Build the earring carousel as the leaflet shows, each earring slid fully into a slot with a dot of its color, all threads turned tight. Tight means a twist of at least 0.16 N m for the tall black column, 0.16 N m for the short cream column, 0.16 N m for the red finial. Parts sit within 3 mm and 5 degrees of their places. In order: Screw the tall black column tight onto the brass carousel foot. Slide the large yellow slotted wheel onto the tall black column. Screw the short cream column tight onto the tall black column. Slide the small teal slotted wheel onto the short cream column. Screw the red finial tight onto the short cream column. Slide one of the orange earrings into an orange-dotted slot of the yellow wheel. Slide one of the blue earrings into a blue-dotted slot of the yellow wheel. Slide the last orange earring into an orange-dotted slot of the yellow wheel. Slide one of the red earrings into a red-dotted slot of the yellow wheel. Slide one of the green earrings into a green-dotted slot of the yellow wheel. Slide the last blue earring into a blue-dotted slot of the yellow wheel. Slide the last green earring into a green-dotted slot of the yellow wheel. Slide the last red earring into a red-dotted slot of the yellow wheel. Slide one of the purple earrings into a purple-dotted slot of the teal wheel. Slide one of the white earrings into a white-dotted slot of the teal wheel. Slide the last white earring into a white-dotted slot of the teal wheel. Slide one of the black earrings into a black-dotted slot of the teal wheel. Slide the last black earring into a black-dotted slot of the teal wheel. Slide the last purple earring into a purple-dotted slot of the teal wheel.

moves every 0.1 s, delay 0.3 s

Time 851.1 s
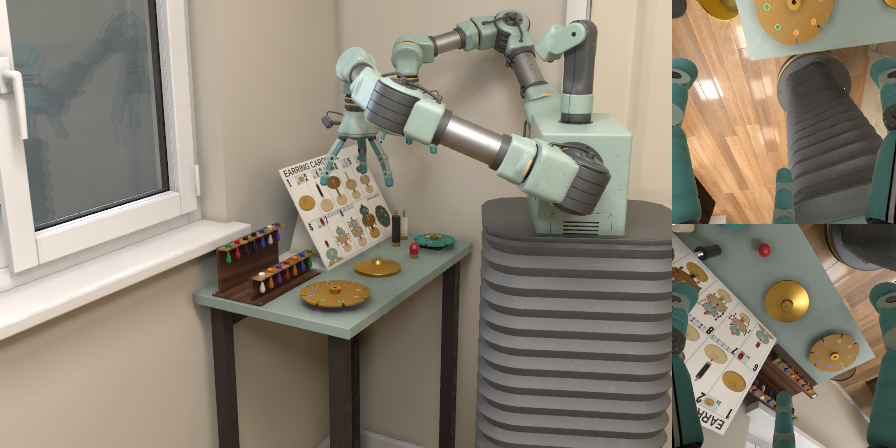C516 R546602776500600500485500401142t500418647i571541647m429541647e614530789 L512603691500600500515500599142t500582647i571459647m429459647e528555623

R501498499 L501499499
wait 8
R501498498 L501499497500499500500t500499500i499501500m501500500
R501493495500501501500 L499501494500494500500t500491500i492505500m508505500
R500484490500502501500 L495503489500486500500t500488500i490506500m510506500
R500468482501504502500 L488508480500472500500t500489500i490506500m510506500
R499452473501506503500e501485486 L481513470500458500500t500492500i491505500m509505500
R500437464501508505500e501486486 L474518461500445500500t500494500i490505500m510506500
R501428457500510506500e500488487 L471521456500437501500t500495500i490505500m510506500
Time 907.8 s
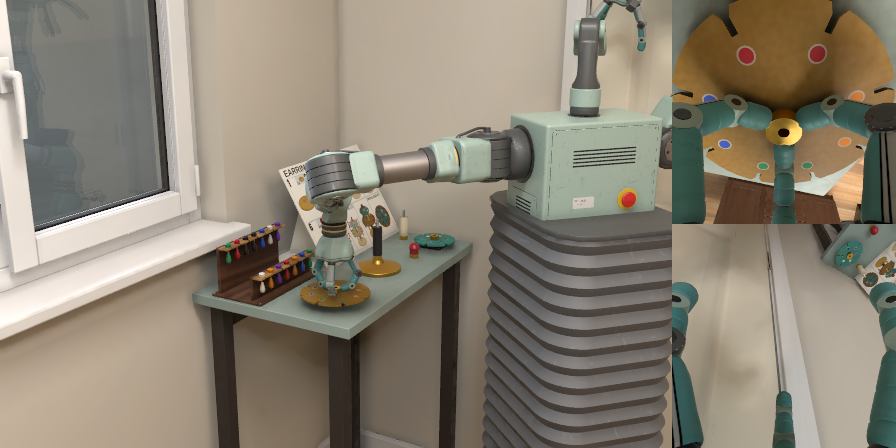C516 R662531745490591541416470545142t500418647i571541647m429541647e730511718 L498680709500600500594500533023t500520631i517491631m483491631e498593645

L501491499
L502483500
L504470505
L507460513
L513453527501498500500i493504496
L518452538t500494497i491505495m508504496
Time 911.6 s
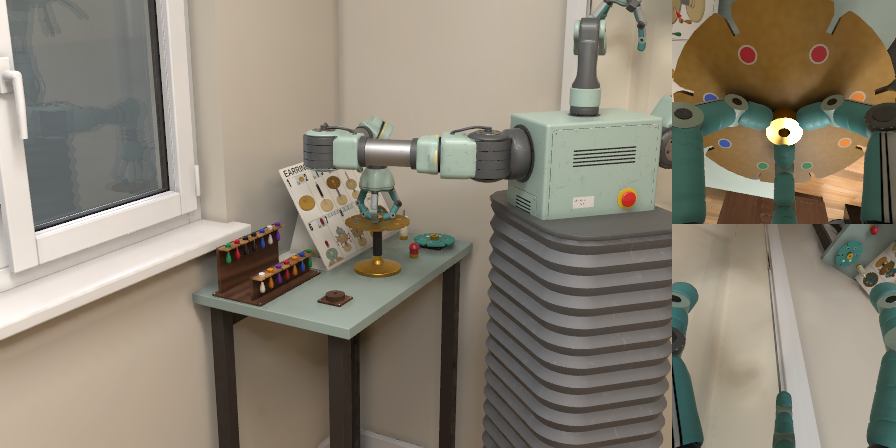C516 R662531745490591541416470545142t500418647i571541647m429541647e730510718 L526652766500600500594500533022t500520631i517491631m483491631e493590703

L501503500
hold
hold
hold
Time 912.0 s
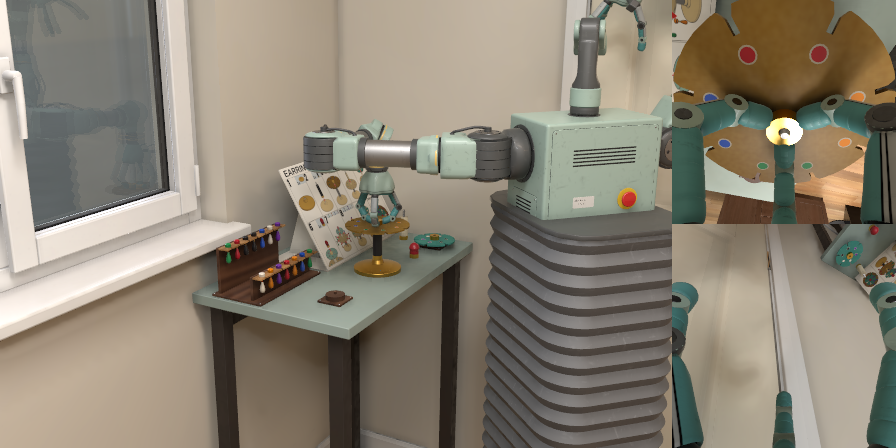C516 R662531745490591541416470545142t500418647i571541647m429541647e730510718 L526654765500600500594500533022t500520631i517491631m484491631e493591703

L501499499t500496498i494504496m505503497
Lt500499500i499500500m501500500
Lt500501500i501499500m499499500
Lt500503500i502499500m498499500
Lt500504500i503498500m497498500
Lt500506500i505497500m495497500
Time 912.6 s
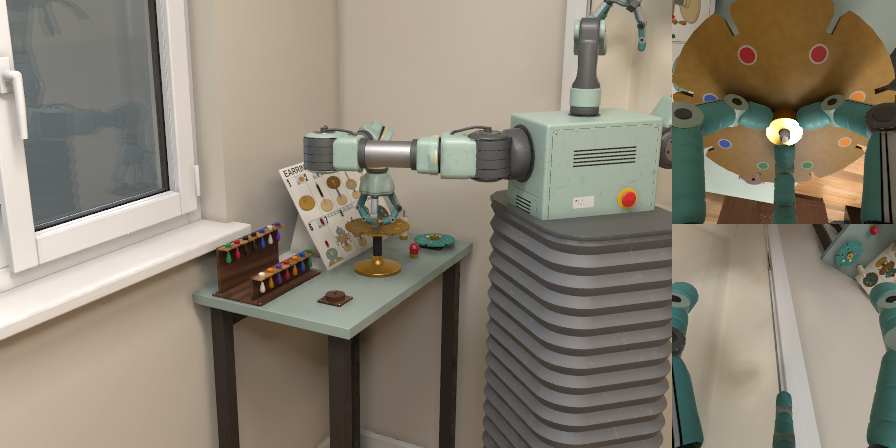C516 R662531745490591541416470545142t500418647i571541647m429541647e730510718 L526654766500600500594500533025t500521631i518490631m482490631e493591703

Lt500506501i506496501m494496501
Lt500505502i506496502m494496502
Lt500504502i505496502m495497502
Lt500506503i502498502m498498502
Lt500498499i493503498m506504498
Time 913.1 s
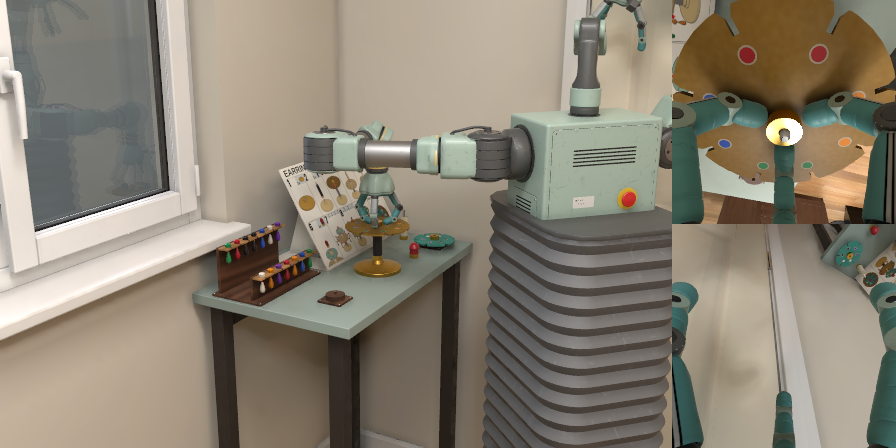C516 R662531745490591541416470545142t500418647i571541647m429541647e730510718 L526654766500600500594500533035t500527631i522488631m478487631e493591703

Lt500492497i488507495m512507495
L501497499t500489495i486508492m514508492
L501490500t500501501i504498502m496497502
L502480501500499501500t500505503i508495504m492495504
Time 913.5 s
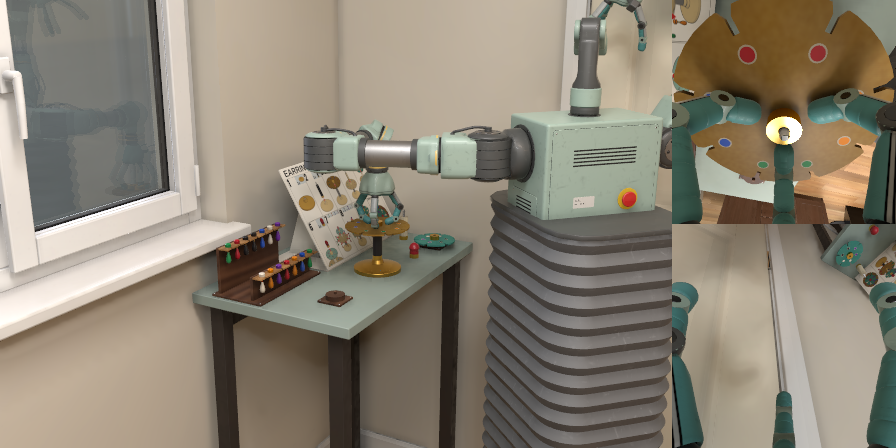C516 R662531745490591541416470545142t500418647i571541647m429541647e730510718 L526654765500600500594499533037t500529632i522487631m478487631e493591703

L503469503500497501500t500507504i510494505m490494505
L506467510500491501500t500503501i505497502m495497502
L509471522500481500500t500501500i501499500m499499500
L514482539500468500500i499501499
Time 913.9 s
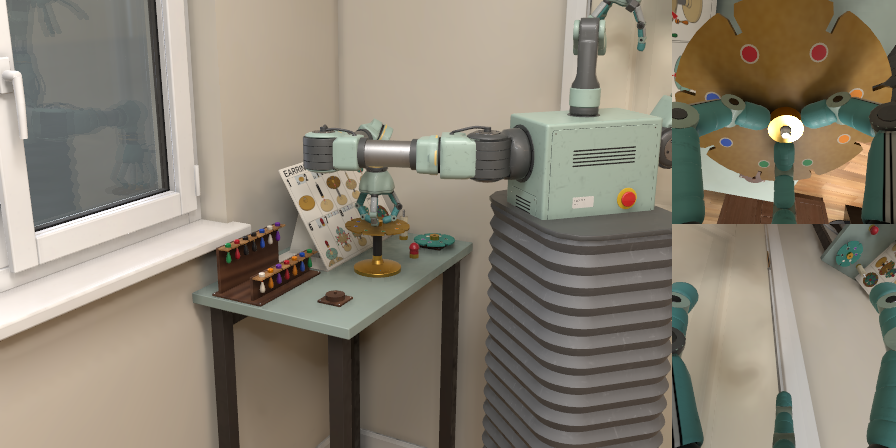C516 R662531745490591541416470545142t500418647i571541647m429541647e730510718 L525651766500600500594500533035t500526632i522487632m478487632e493589704

L519493556500455500500t500499500m501501500
L524502569500445500500m501501500
L527507577500438500500
L529510580500435500500
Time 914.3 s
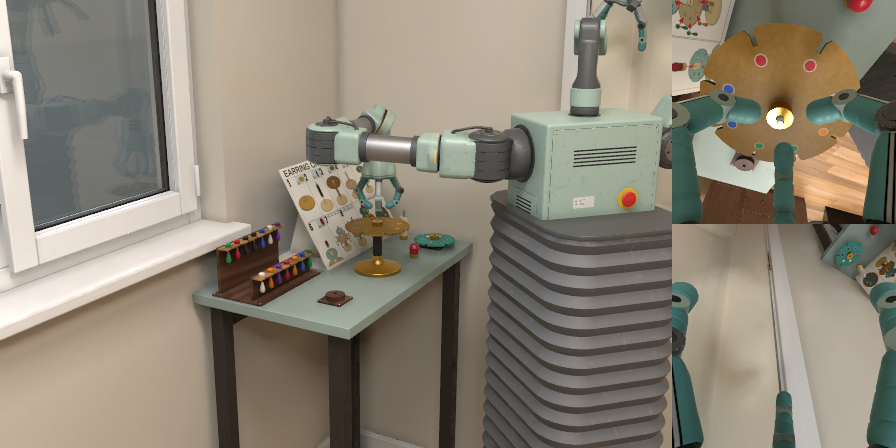C516 R662531744490591541416470545142t500418647i571541647m429541647e730510718 L528643773500600500585500553040t500528633i525486633m475486633e496587714

L529512581500434501500
L529514579500434501500
L527515577501436501500
L525517572501440501500
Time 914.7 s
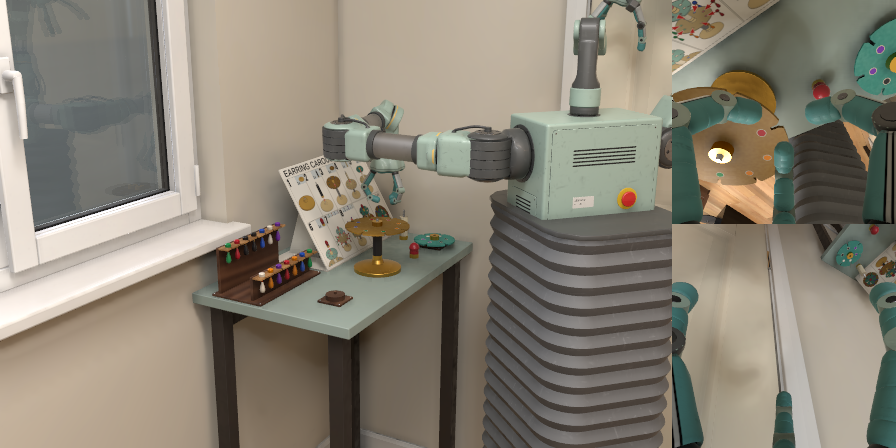C516 R662531745490591541416470545142t500418647i571541647m429541647e730510718 L536646798500600499534501594039t500527633i524486632m476486633e509591737

L522520563501448501500
L518523551501457501500
L512523533501471501500
L506520519502483501500
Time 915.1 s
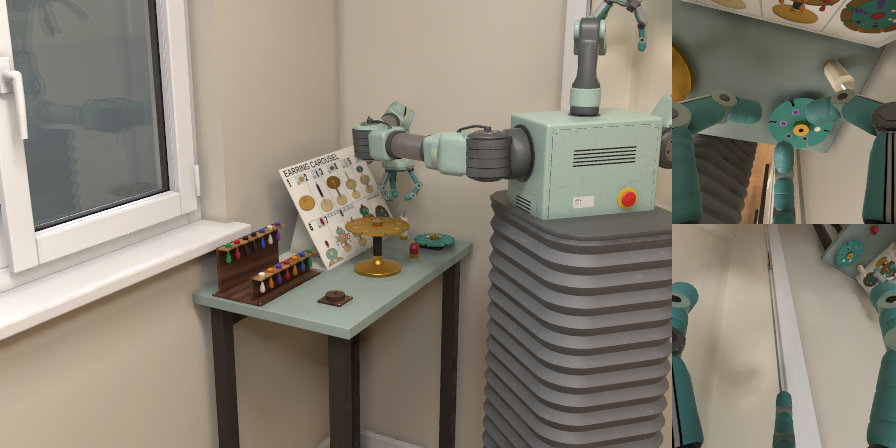C516 R663531745490591541416470545142t500418647i571541647m429541647e730510718 L545651822500600499466501594039t500527633i524486632m476486633e531595756

hold
L500506501501497500500
hold
hold
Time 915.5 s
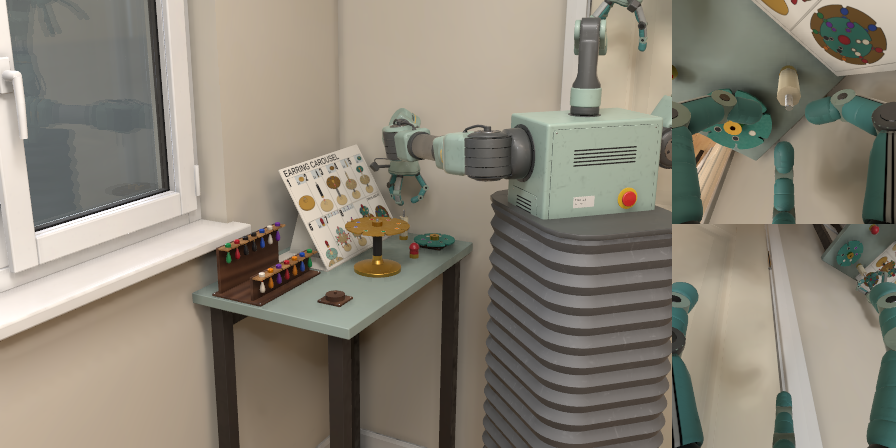C516 R663531745489591541416470545142t500418647i571541647m429541647e731510718 L549658834500600499438501578039t500527633i524486632m476486633e544598764

L500498499
L500498499
hold
hold
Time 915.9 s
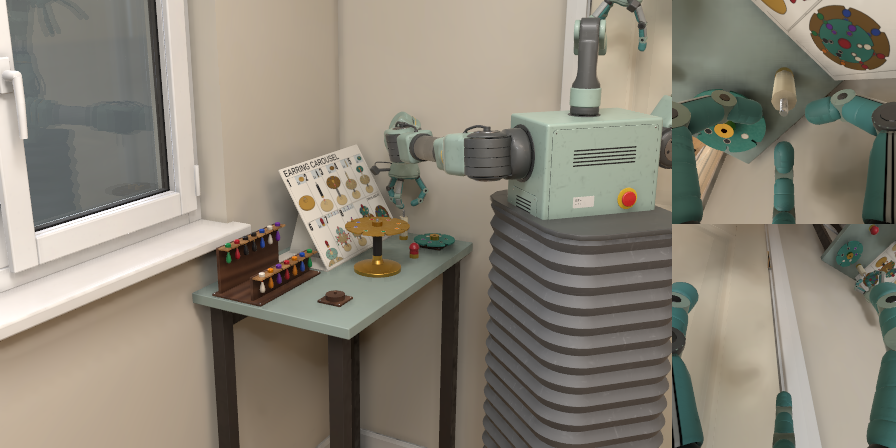C516 R663531745490591541416470545142t500418647i571541647m429541647e731510718 L549659834500600499436501577039t500527633i524486632m476486633e544599764

L500503498
L500510498
L500521498
L500529497
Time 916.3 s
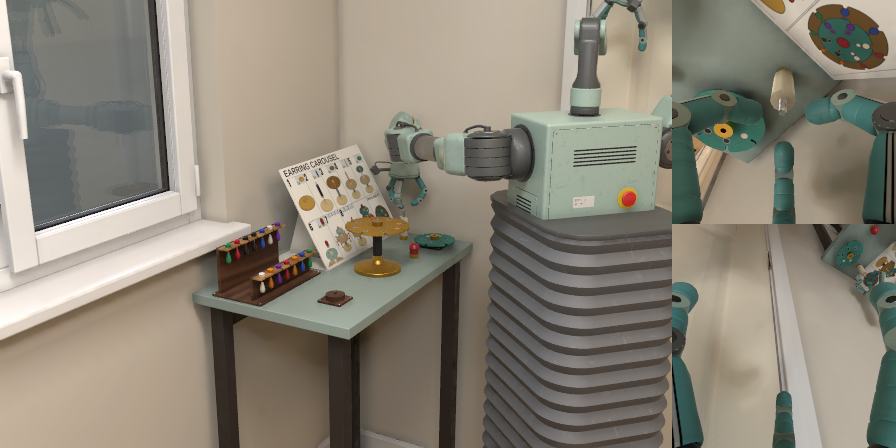C516 R663531745490591541416470545142t500418647i571541647m429541647e731510718 L549659834500600499437501577039t500527633i524486632m476486633e544599764

L500531497
L500528498
L500519498
L501510498
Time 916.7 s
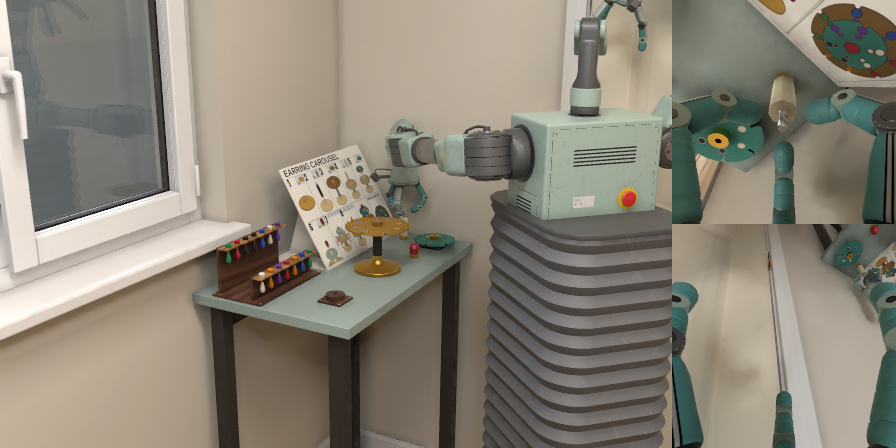C516 R663531745489591541416470545142t500418647i571541647m429541647e731510718 L549667834500600499437501577039t500527633i524486632m476486633e546603764

hold
hold
hold
hold
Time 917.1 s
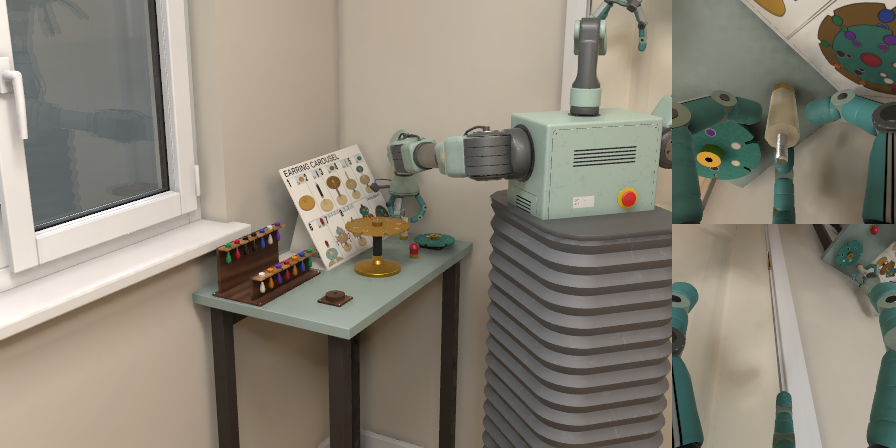C516 R663531745490591541416470545142t500418647i571541647m429541647e731510718 L549672834500600499437501577039t500527633i524486632m476486633e547606764

hold
L499498498
L499498497
hold
L499498497
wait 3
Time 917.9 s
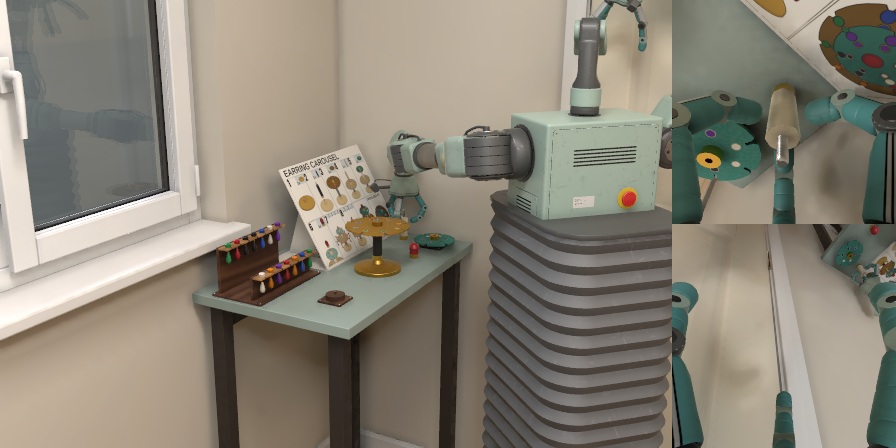C516 R663531745490591541416470545142t500418647i571541647m429541647e731510718 L548672834500600499437501577039t500527633i524486632m476486633e547606764

Lt500499500i499500500m502501500
Lt500490500i491505500m509505500
Lt500488500i490506500m511506500
Lt500489500i490506500
Lt500501499i498501498m503502498
Lt500498496i493504494m508505493
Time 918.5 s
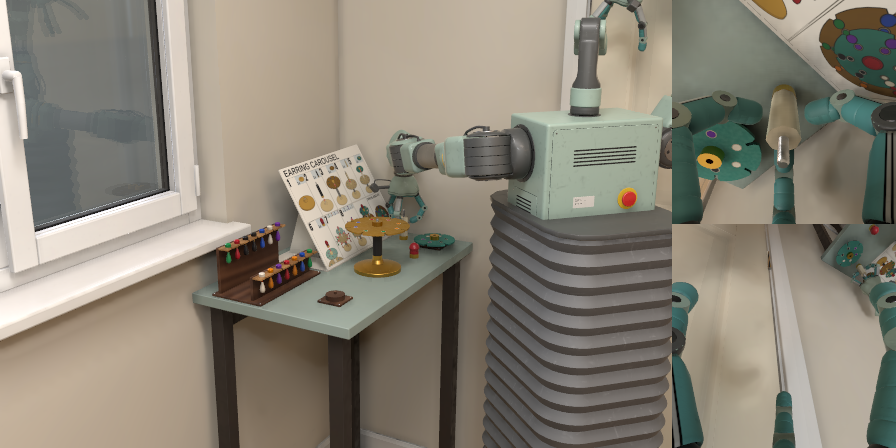C516 R663531745490591541416470545142t500418647i571541647m429541647e731510718 L548672834500600499437501577030t500523633i521488633m480489633e547606764

Lt500493493i487507489m514508488
Lt500491493i487507490m514508489
Li488506492m513507491
Lt500493495m512507491
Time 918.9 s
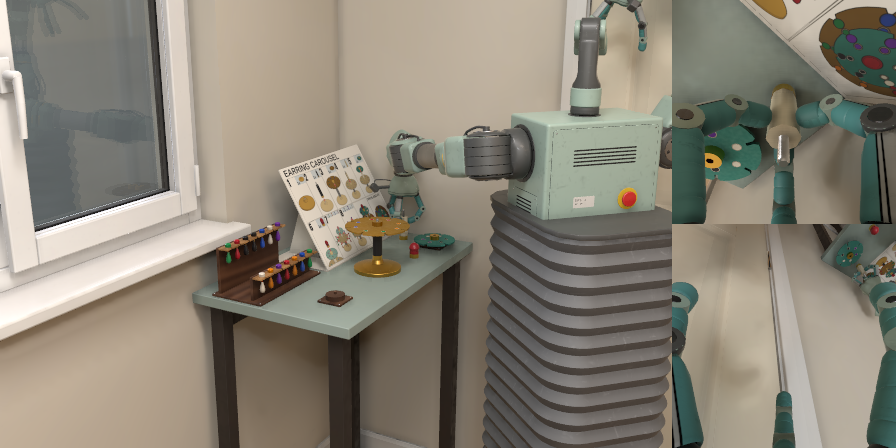C516 R663531745490591541416470545142t500418647i571541647m429541647e731510718 L548672834500600499437501577021t500519632i517491631m484491632e547606764

Lt500495496i491504494m510505493
Lt500495497
hold
Lt500494497
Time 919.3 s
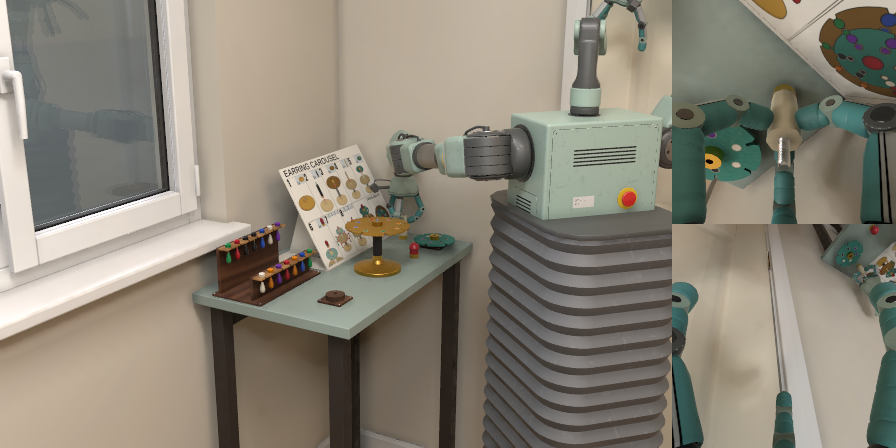C516 R663531745490591541416470545142t500418647i571541647m429541647e731510718 L548672834500600499437501577020t500519631i516491631m484492631e547606764

hold
L500493497
L500486497
L498474491500491500500
L495462481500480500500
L490456467500463500500i491505494m510506493e451490475
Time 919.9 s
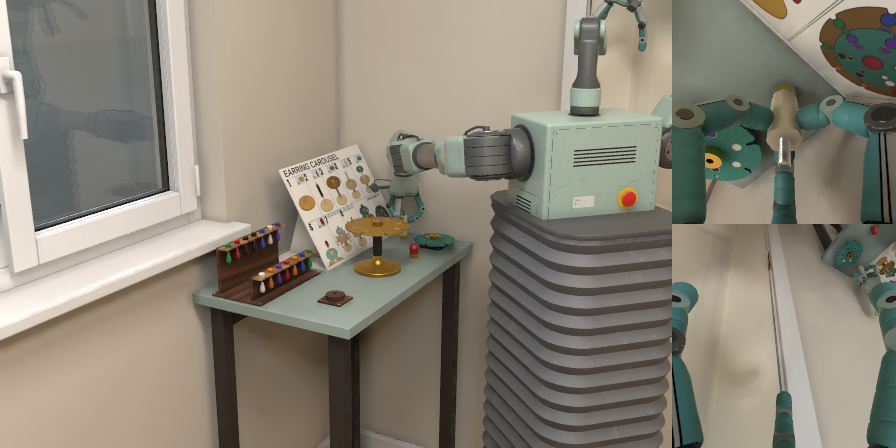C516 R663531745490591541416470545142t500418647i571541647m429541647e731510718 L548671834500600499437501577020t500519631i516491631m484492631e546606764

L486454455500448500500t500492496i489506493m512507492e444493467
L483457446500438500500t500491495i487507491m514508490e444498461
L481459443500432500500t500490494i486507490m515508489e447494458
L481461441500430500500e452490459
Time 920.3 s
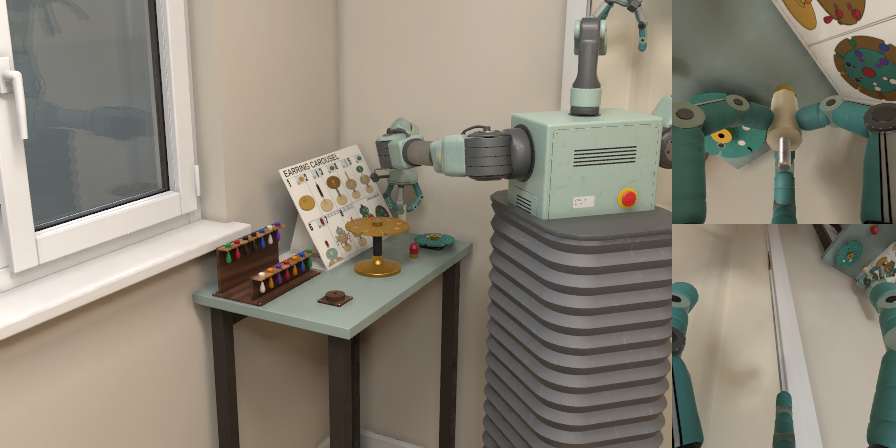C516 R663531745489591541416470545142t500418647i571541647m429541647e731511718 L546659826500600500416500554020t500519631i516492631m484492631e532602757

L482462441500430499500e456487458
L483464441499430499500m515509489e460485457
L483466441499430499500e464485457
L482469441499430499500e467484456
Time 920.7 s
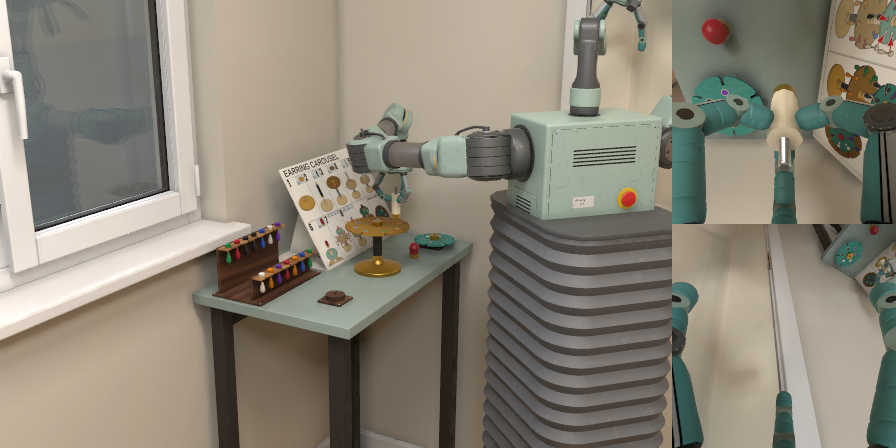C516 R662531745490591541416470545142t500418647i571541647m429541647e731510718 L540647809500600501402500483020t500519631i516492631m484492631e516600743

L482471441499430499500
L482474441499430499500
L482477441499429499500
L483484444499433500500
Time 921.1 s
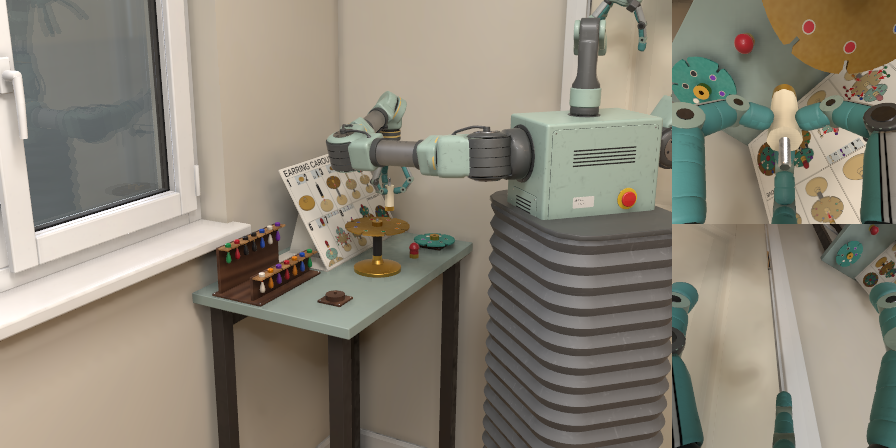C516 R663531745490591541416470545142t500418647i571541647m429541647e730511718 L534637790500600501441501420020t500519631i516492631m484492631e504595729

L484492447499438500500e485517460
L487501458499451500500e491527470
L492508470500466500500e497530481
L496510483500481500500e500525490
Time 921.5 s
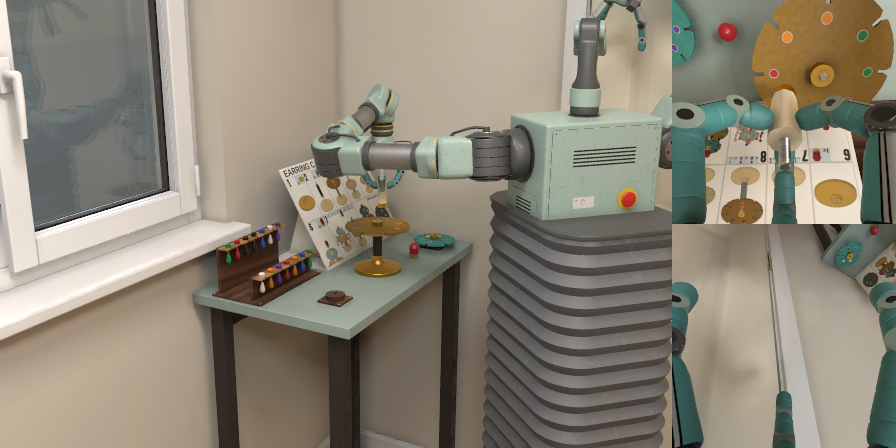C516 R662531745490591541416470545142t500418647i571541647m429541647e730511718 L528632772500600501511501401020t500519631i516492631m484492631e497597714

hold
L500502497499497500500
hold
hold
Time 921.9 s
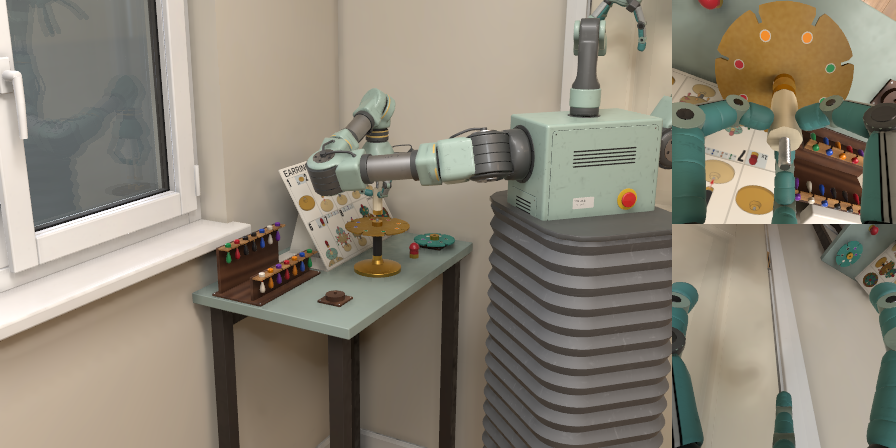C516 R662531745490591541416470545142t500418647i571541647m429541647e730511718 L525635765500600501540501408020t500519631i516492631m484492631e496605708

hold
hold
L502499500
L503499501
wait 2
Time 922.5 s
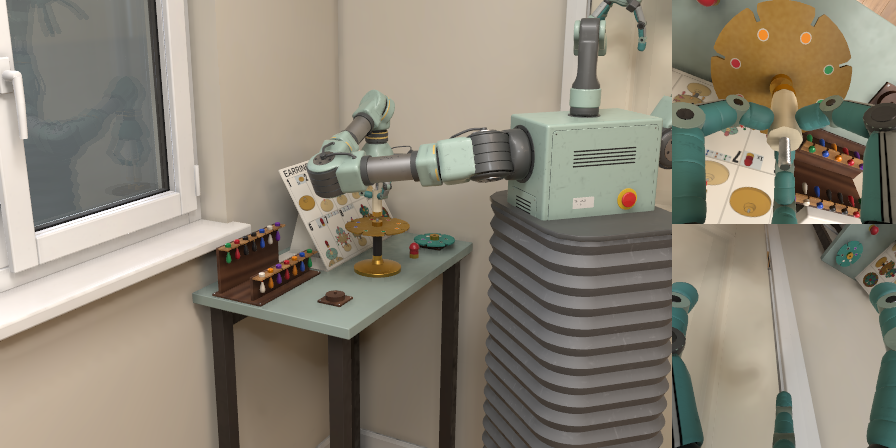C516 R662531745490591541416470545142t500418647i571541647m429541647e730511718 L525635765500600500541500409020t500519631i516492631m484492631e496605709

hold
hold
L500502500
L500505500
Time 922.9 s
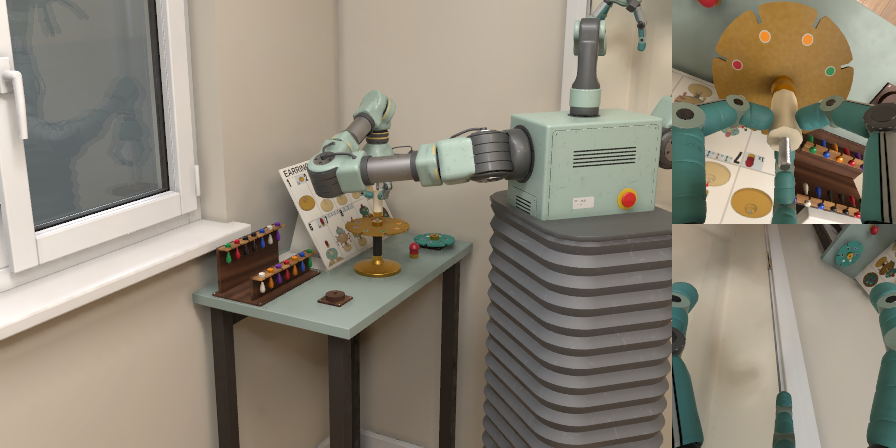C516 R662531745490591541416470545142t500418647i571541647m429541647e730511718 L526635765500600500541500409020t500519631i516492631m484492631e496605709

L500507500
L500507499500504500500
L501504499501524500500e498494496
L501501499501548500500e496486494
L501499500501568500500e495478494
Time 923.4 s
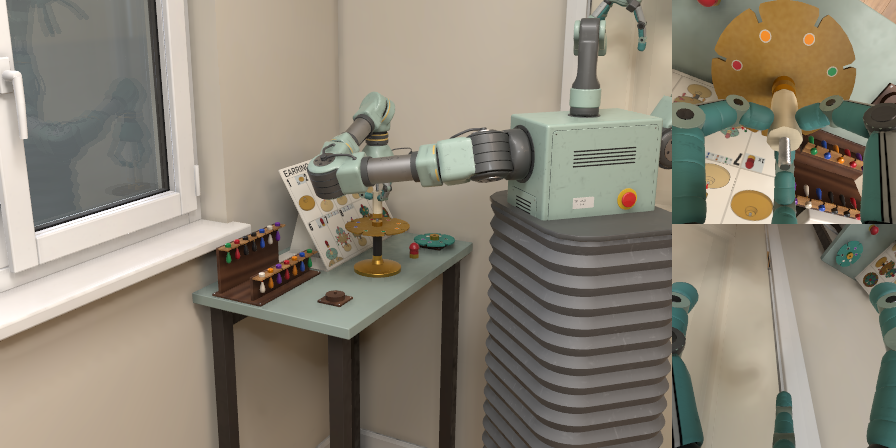C516 R662531745490591541416470545142t500418647i571541647m429541647e730511718 L526637765500600500541500409020t500519631i516492631m484492631e496607709

L501500500500577500500e495474495
L501500500500580500500
L501500499500580500500
L501499499500581500500
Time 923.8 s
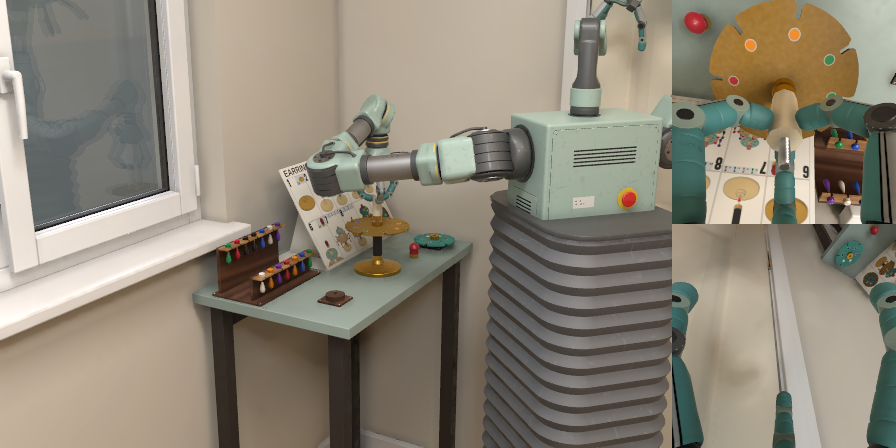C516 R663531745490591541416470545142t500418647i571541647m429541647e730510718 L526638765500600500492500400020t500519631i516491631m484492631e495601707

L501499499500581500500m514510488
L501499499500581500500
L501500499500580500500i487508490
L501500499500580500500
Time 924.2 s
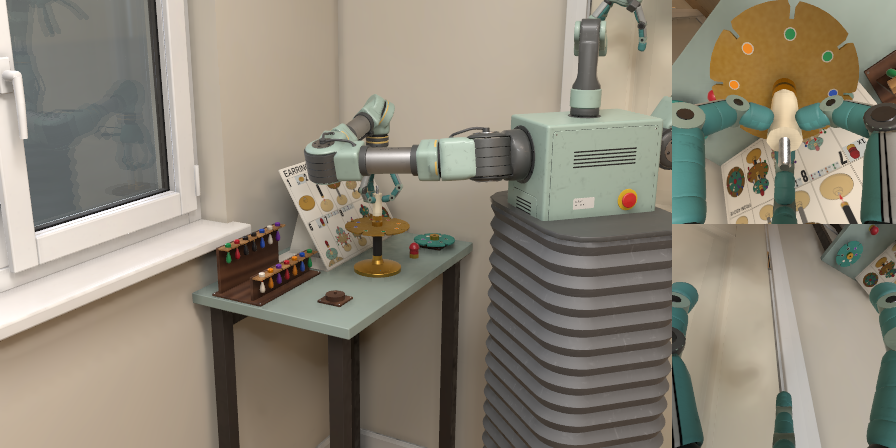C516 R663531745490591541416470545142t500418647i571541647m429541647e730511718 L526638765500600500418500442020t500519631i516491631m484492631e494595705

L501499499500581500500
L501499499500581500500
L501499499500581500500
L501499499500581500500
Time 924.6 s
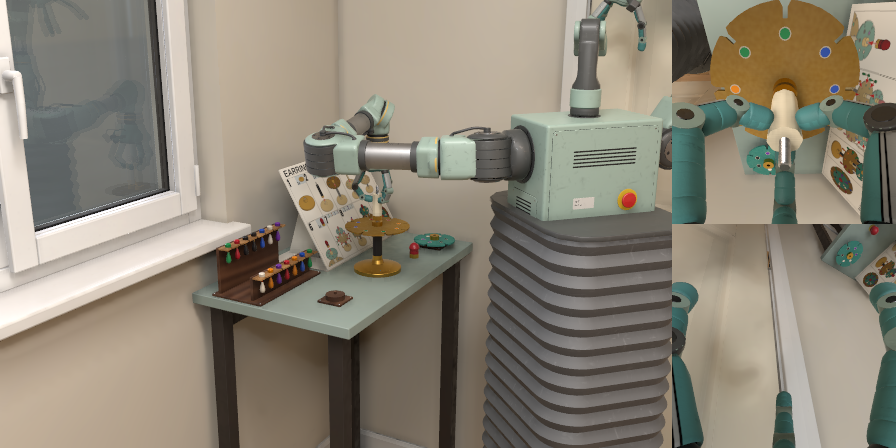C516 R662531745490591541416470545142t500418647i571541647m429541647e730511718 L526638765500600500403500526020t500519631i516492630m484492631e493591705

L501499499500581500500
L501499499500581500500
L501499499500581500500
L501500499500581500500
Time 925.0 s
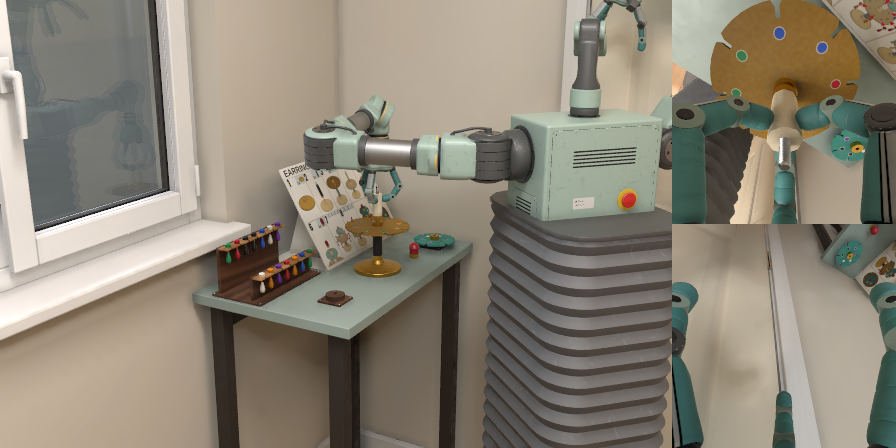C516 R662531745490591541416470545142t500418647i571541647m429541647e730511718 L526638765500600500459500591020t500519631i516492630m484492631e493588704

L500500499500581500500
L500499499500581500500
L500500499500581500500
L501499500500581500500
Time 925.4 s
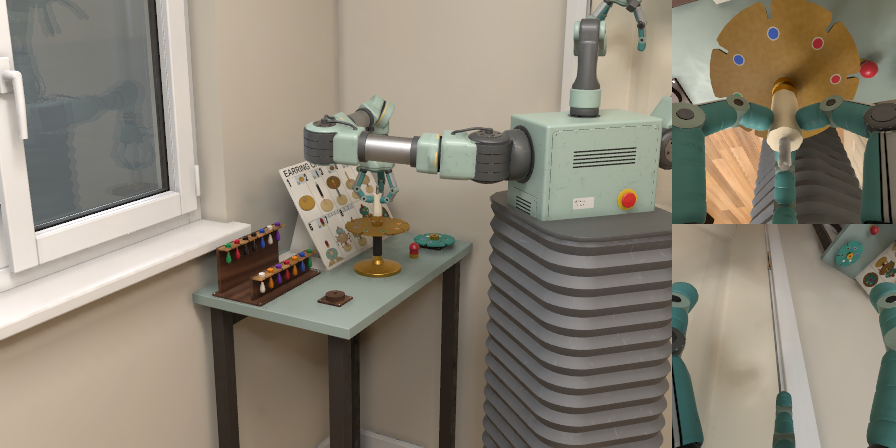C516 R662531745490591541416470545142t500418647i571541647m429541647e730511718 L526638765500600500544500590020t500519631i516492630m484492631e493585703

L501500500500580500500
L501499500500580500500
L501499500500581500500
L501500500500581500500
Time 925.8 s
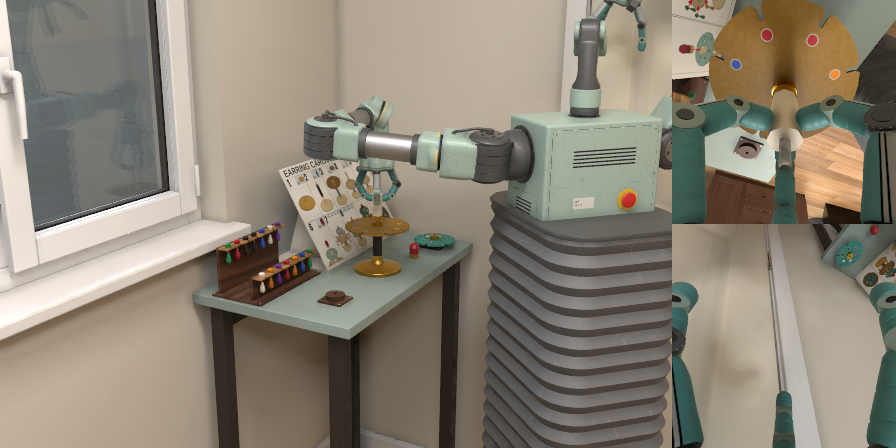C516 R662531745490591541416470545142t500418647i571541647m429541647e730511718 L526638765500600500597500523020t500519631i516492630m484492631e493582703

L501500500501578500500i488509491
L501499500501561500500
L501499499501542500500
L501499499500526500500
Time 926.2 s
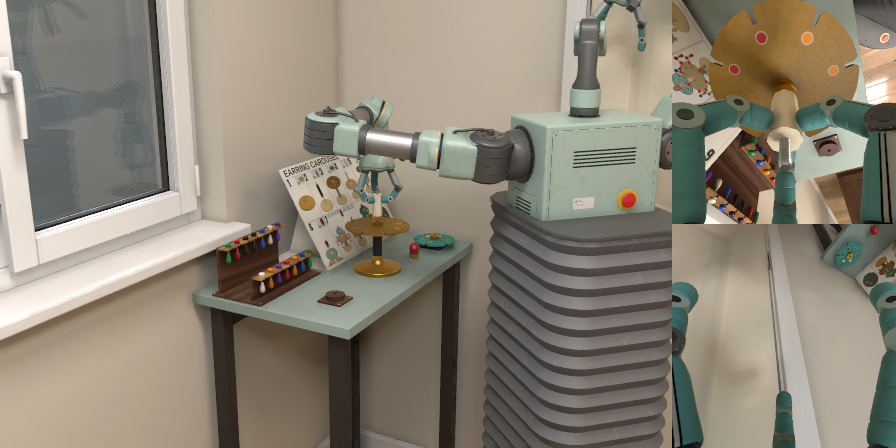C516 R662531745490591541416470545142t500418647i571541647m429541647e730511718 L525638765500600500580500440020t500519631i516492630m484492631e494580703

L501499499500519500500
L501499499500517500500
L501499499500516500500
L501499499500516500500
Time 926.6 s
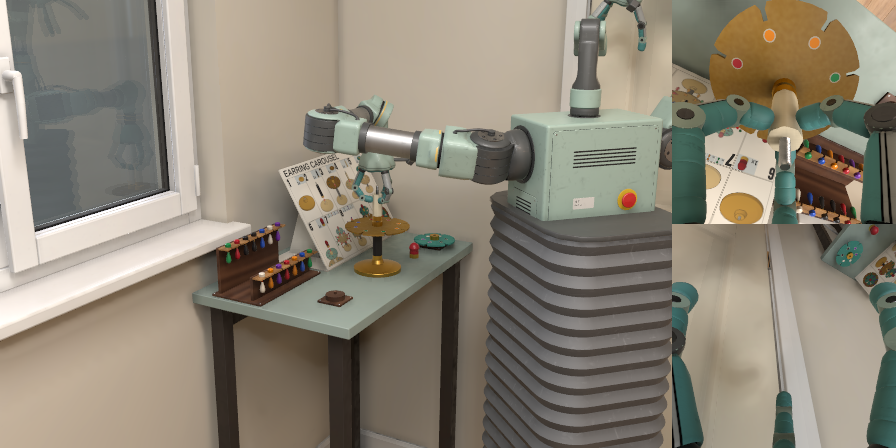C516 R662531745490591541416470545142t500418647i571541647m429541647e730511718 L526638765500600500543500410020t500519631i516492630m484492631e494579703

L501499499500516500500
L502500500500516500500e502488502
L501499500500515500500e505473502
L501498499500511501500e506468501
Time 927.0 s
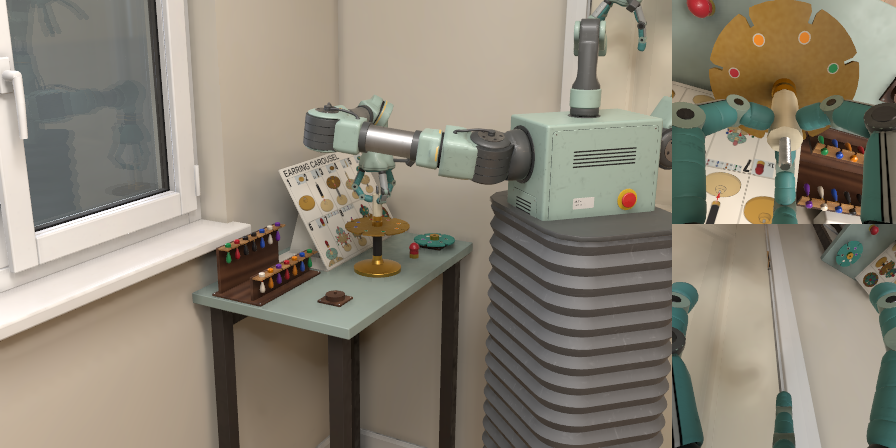C516 R662531745490591541416470545142t500418647i571541647m429541647e730511718 L526638765501600500526500403020t500519631i516492630m484492631e494578703

L500496499
L501496499
L501496499501501500500
hold
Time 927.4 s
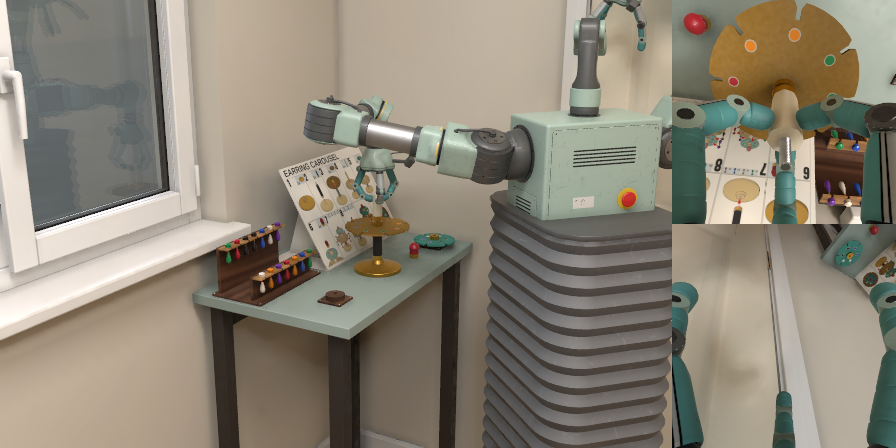C516 R662531745490591541416470545142t500418647i571541647m429541647e730510718 L526638766500600500511500401020t500519631i516492630m484492631e495571703

hold
hold
hold
L501497499500499500500t500494497i493505495m508506494
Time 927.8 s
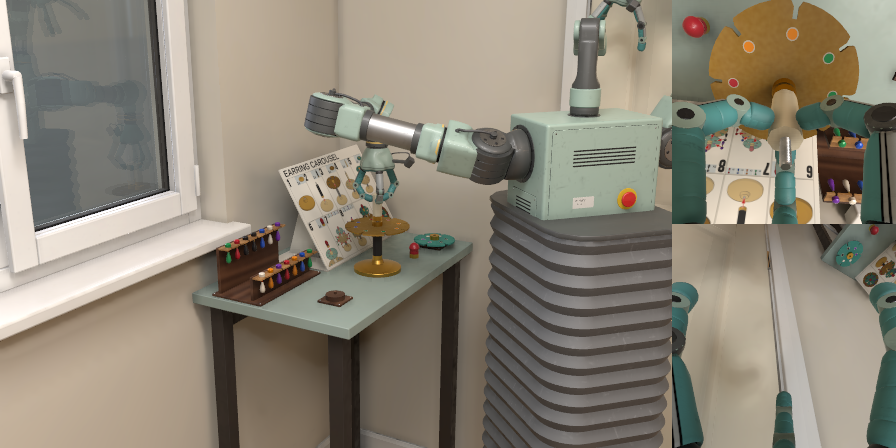C516 R662531745490591541416470545142t500418647i571541647m429541647e730511718 L526638766500600500509500400020t500519631i516492631m484492631e495570702

L501498499500495500500t500499500i499501500m501501500
L501499499500475500500t500501500i501499500m499499500
L501500498500452500500t500503500i502498500m498499500
L501501498500432500500t500503499i502498499m497499499e499505501
L501501498500423500500
